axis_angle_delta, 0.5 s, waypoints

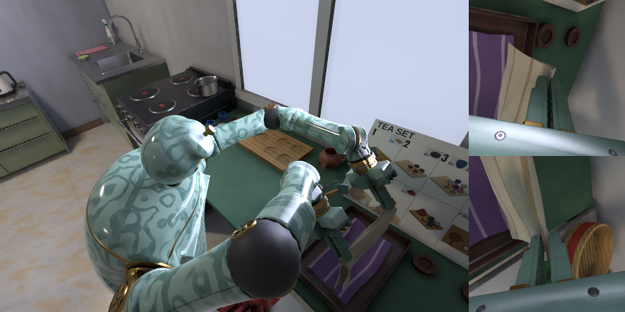R 560 -99 951, 47 -50 -73, 50 -54 68, 9. L 715 45 950, 46 -51 -73, 50 -53 68, 2. Base. Camera 383 -393 1519, -12 76 -64, 99 6 -12

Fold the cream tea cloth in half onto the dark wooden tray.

right position: 2.7 -2.9 -1.1; rotation: -0.74 -0.68 -0.02 1.6; gripper: 0.0
left position: 2.7 -2.9 -1.0; rotation: -0.83 -0.55 -0.04 1.8; gripper: 0.0
base: 0.0 0.0 0.0
